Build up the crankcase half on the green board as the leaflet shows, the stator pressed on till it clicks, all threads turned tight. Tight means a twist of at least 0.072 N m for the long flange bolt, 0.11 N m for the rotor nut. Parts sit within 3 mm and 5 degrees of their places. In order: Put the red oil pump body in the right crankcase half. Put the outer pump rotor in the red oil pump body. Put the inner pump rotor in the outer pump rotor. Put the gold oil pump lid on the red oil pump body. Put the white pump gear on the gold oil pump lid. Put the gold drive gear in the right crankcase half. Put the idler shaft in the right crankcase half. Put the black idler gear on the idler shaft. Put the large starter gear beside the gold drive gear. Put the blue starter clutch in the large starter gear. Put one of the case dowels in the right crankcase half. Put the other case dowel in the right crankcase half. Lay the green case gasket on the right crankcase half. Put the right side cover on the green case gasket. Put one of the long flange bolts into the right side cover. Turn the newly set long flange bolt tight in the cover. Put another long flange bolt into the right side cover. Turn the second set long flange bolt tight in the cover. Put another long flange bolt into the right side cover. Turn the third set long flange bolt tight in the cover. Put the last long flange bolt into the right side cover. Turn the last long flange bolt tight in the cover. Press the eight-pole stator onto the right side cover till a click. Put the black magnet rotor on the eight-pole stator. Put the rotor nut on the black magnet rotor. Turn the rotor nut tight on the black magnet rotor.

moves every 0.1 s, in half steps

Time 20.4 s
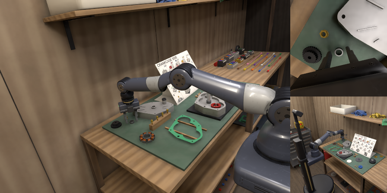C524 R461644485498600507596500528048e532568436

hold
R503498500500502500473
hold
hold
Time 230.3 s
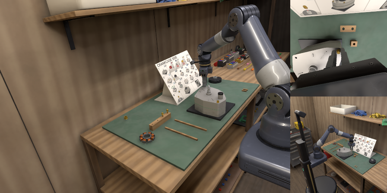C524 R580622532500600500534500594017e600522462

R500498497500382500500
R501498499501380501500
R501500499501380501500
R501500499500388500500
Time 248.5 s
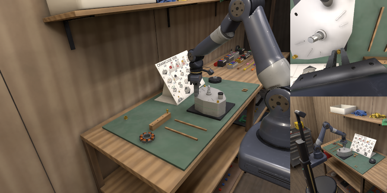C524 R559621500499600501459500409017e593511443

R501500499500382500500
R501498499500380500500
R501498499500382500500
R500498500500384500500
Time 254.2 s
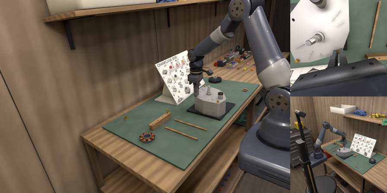C524 R559621500499600500449500414009e593511443

R503498500501384499500
R501500499501382499500
R499500499500380500500
R500500500500380500500
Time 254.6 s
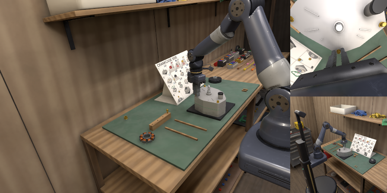C524 R559621500500600501546501411017e593511443

R501498499500382500500
R501498499500384500500
R501498499500384500500
R501500499500382500500
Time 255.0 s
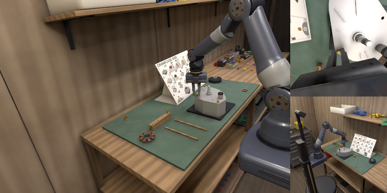C524 R559621500499600501598501480017e593511443

R501500499500382500500
R501500501499382499500
R501498501500382500500
R501498499500380500500
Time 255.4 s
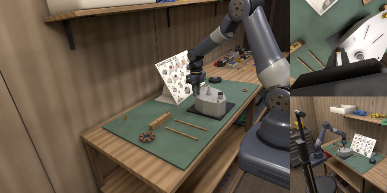C524 R559621500499600500577500564017e593511443

R501498499500380500500
R501500499500382500500
R501500499500382500500
R501498499500382500500
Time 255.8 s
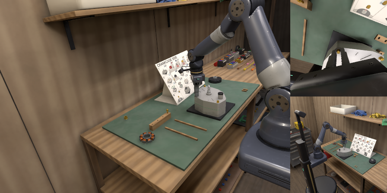C524 R559621500499600500498500600017e593511443

R500498500500382500500
R501500499500380500500
R501500499500380500500
R501498499500390500500
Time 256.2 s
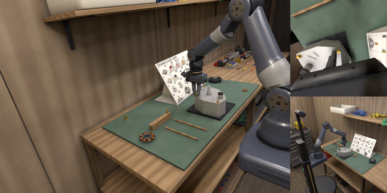C524 R559621500500600500421500561017e593511443

R501498499500416500500
R500498500500450500483
R500500500501492501500
R501500499501530501500
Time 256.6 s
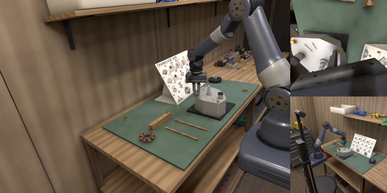C524 R559621500499600500408499539010e593511443

R501500499500570500500
R501500499500602500500
R501500499500616500500
R501500499500618500500
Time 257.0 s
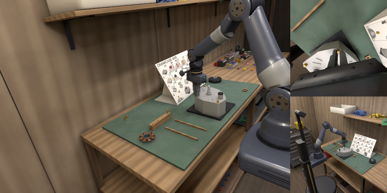C524 R559621500500600500450499586010e593511443

R501500499500620500500
R500500500500620500500
R500500500500618500500
R500500500500618500500
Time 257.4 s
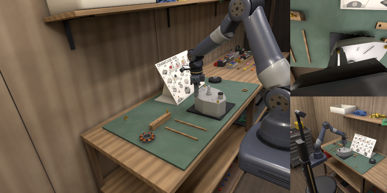C524 R559621500500600500547500588010e593511443

R500500500500618500500
R500500500501618501500
R501500501501618501500
R501500501500618500500
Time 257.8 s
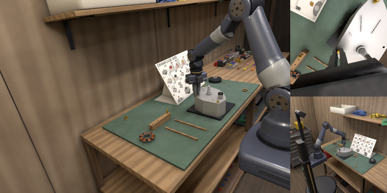C524 R559621500500600500598500519009e593511443

R501500501500618500500
R501500501500620500500
R501500499500616500500
R501500499500618500500
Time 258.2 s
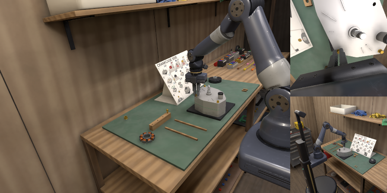C524 R559621500500600500583500444009e593511443

R501500499500620500500
R501500499500618500500
R501500499500618500500
R503500500500618500500
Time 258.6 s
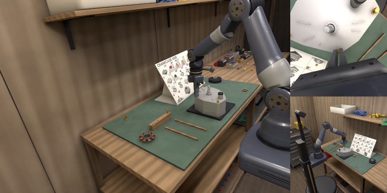C524 R559621500499600500497500400009e593511443

R503500500500618500500
R503500500501614499500
R501500499501586499500
R501500499500552500500
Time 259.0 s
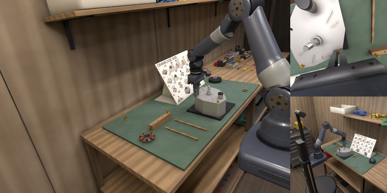C524 R559621500500600500431500427009e593511443

R501500499500526500500
hold
hold
R503500500500484500510
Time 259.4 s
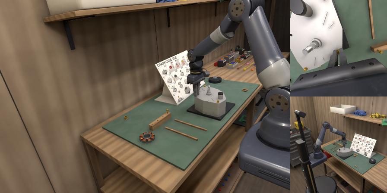C524 R559621500500600500427500431009e593511443

R503500500500462500508
R500498500500426500500
R500498500500398500500
R501498499500384500500
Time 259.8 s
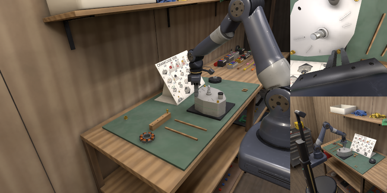C524 R559621500500600500479500402017e593511443

R501500499500384500500
R500500500500380500500
R500498500500382500500
R501498499500384500500
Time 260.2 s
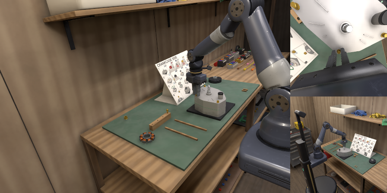C524 R559621500500600500564500424017e593511443

R501498499500384500500
R501500499500382500500
R501500499500382500500
R501498499500382500500
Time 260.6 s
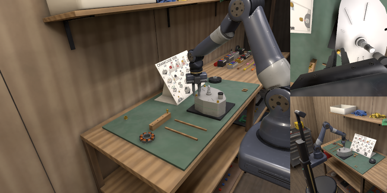C524 R559621500500600501600500502017e593511443

R501498501500382500500
R501500501500382500500
R501500499500382500500
R501498499500380500500
